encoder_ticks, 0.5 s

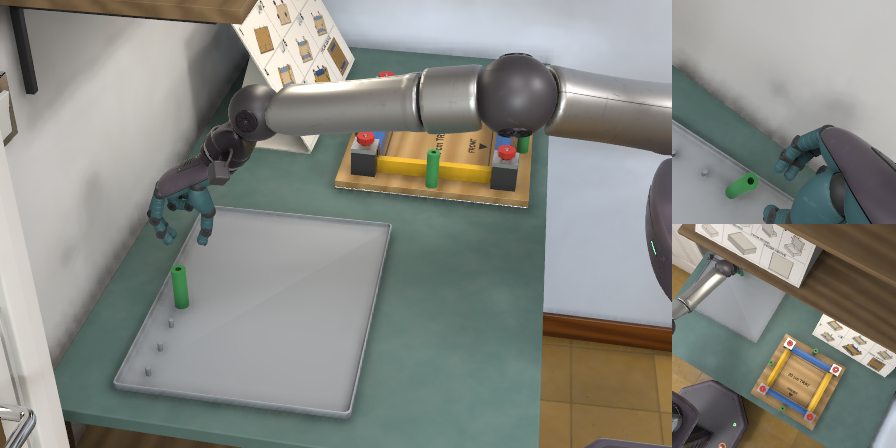R joints -24 74 -50 43 56 40 -11, 821 108 920, 0 0 -100, 100 0 0, 33, tips 15 23 125, 23 71 125, 6 71 126, -10 40 66, -22 39 60. Torso joints 698. Base. Camera 405 1231 1755, 14 -81 -57, -99 -17 0
1772,2895,1481,2534,2687,2508,1918,33,15,23,125,23,71,125,6,71,126,-10,40,66,-22,39,60,698,0,0,2048

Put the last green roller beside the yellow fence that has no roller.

1772,2945,1470,2468,2669,2509,1984,33,15,23,125,23,72,125,6,71,126,-10,40,66,-21,39,59,698,0,0,2048
